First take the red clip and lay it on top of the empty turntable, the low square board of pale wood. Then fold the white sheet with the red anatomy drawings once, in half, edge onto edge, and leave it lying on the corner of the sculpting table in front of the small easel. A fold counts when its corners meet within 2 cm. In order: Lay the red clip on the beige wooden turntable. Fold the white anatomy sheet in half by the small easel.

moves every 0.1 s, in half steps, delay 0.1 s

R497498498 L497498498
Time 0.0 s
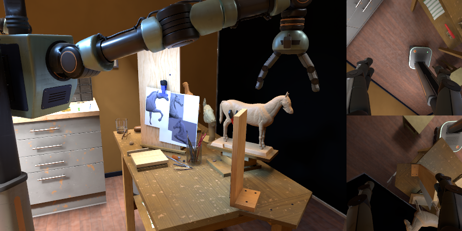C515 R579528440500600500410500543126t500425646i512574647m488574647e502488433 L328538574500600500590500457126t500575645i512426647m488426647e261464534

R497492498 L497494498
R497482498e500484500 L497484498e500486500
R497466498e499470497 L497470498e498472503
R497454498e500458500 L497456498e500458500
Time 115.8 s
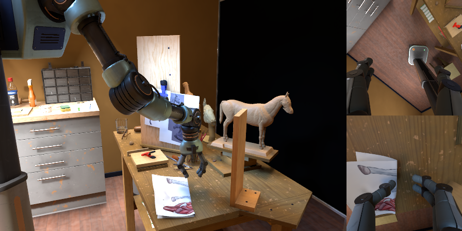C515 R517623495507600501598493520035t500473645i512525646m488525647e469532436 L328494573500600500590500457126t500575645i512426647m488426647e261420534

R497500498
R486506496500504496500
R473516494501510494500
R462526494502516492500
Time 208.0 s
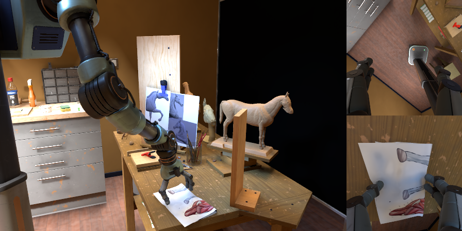C515 R502636478520597513580476555086t500447645i512551646m488551646e456530418 L327494573500600500590500457126t500575645i512426647m488426647e261419534

R506514501491502516500
R504512500492500514500
R503512502492500514500
R502512501491500511500
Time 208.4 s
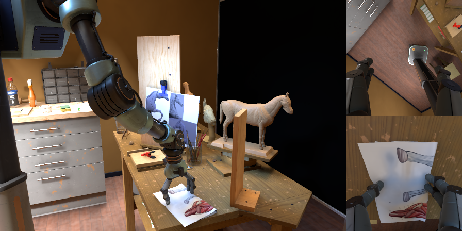C515 R503638478509599506583490555087t500447645i512552646m488551646e459532424 L327494574500600500590500457126t500575645i512426647m488426647e261419534

R502510501492500509500
R500508500495500509500
R500506500496500507500
hold
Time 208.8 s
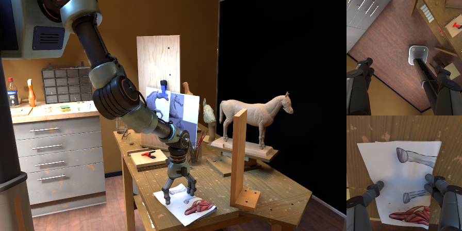C515 R503639478502600501583498556087t500447645i512552646m488551646e461534429 L327494574500600500590500457126t500575645i512426647m488426647e261419534

R499504497
Ri500500501
Rm500501501
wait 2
R499500497506500494500
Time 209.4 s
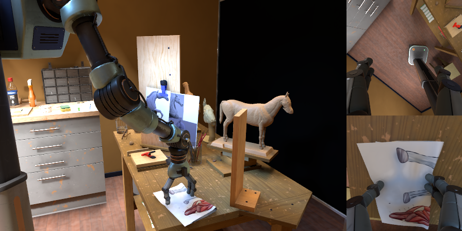C515 R503639478502600501583498556087t500448645i512552647m488552647e461534429 L327494574500600500590500457126t500575645i512426647m488426647e261419534

R498496496511500485500
R496490495513500482500t500500501
R498486496512500484500t500498501i500502500m500502500
R499482497509500489500t500497501
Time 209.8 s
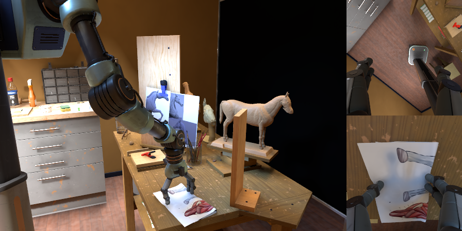C515 R503637478513599508582485555089t500447646i512552647m488553647e458531422 L328494574500600500590500457126t500575645i512426647m488426647e261419534

R502478501t500495500i500505500m500505500
R501480503500500500500m500504499
R497484505498500503500t500496499i500504499m500504499
R496492507497500505500t500496499i500504499m500504499
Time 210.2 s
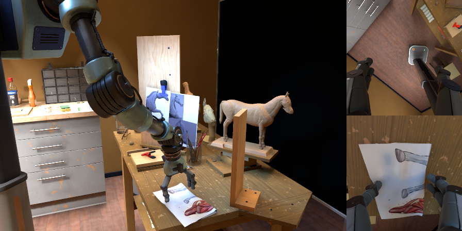C515 R503633479514599509582484555098t500442646i512557647m488557647e459529419 L328494574500600500590500457126t500575645i512426647m488426647e261419534

R496496507497500505500m500503500
R493498505t500495500i500505500m500505500
R493500505t500498500i500502500m500502500
R494500503t500495500i500506500m500506500
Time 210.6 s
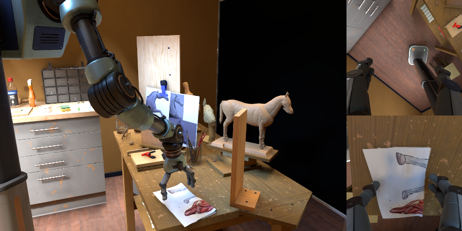C515 R502633480511599508582486555107t500437645i512561646m488561647e459530420 L328494574500600500590500457126t500575645i512426647m488426647e261419534

R496502502t500498500i500503500m500502500
Rt500494500i500506500m500506500
R501502503499500502500
Ri500503500
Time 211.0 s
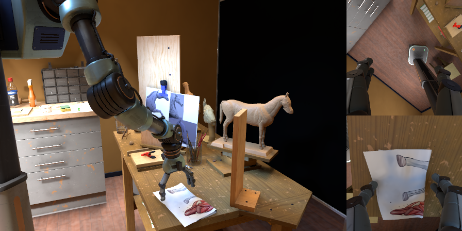C515 R501633481511599507582487555119t500431645i512567646m488568647e459531421 L328494574500600500590500457126t500575645i512426647m488426647e261419534

hold
hold
R499498497
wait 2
R500500500
R500502500499500502500t500499500i500502500m500501500
